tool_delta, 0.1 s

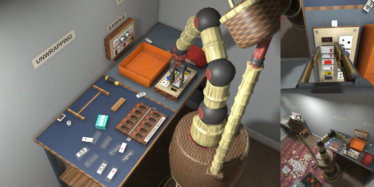R 224 1389 1320, 0 100 0, -83 0 56, 47. Base. Camera 1474, 0 75 66, 100 0 0

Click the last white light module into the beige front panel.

R500500505500500500491 B500500500
